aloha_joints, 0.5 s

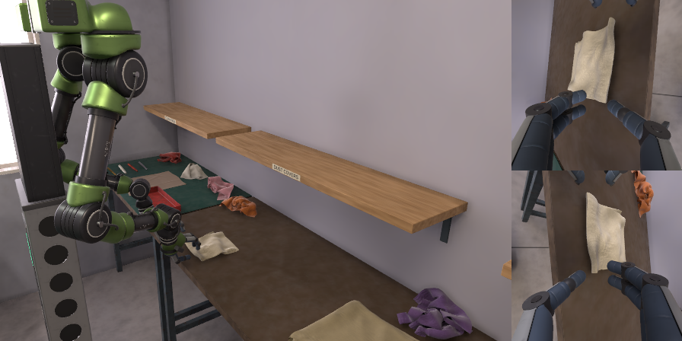R joints -31 -32 105 9 -62 16, 321 -73 837, 70 30 -65, 68 0 74, 30, tips 0 -24 145, 12 23 146, -12 23 146. L joints -26 -31 105 11 -62 9, 334 81 838, 71 -31 -63, -66 0 -75, 30, tips 0 24 145, 12 -23 147, -12 -22 146. Torso joints 762. Base. Camera -201 -1285 1607, 52 79 -33, 83 -55 0
[-0.456, -0.539, 1.830, 0.188, -1.081, 0.164, 0.23, 0.000, 0.024, 0.145, 0.012, -0.023, 0.147, -0.012, -0.022, 0.146, -0.548, -0.550, 1.839, 0.162, -1.082, 0.275, 0.24, 0.000, -0.024, 0.145, 0.012, 0.023, 0.146, -0.012, 0.023, 0.146, 0.762, 0.000, 0.000, 0.000]

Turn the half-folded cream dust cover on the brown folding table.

[-0.258, -0.448, 1.906, 0.219, -1.448, 0.050, 0.24, 0.000, 0.024, 0.145, 0.012, -0.023, 0.147, -0.012, -0.023, 0.146, -0.302, -0.452, 1.906, 0.215, -1.434, 0.089, 0.25, 0.000, -0.025, 0.146, 0.012, 0.023, 0.146, -0.012, 0.023, 0.146, 0.762, 0.000, 0.000, 0.000]
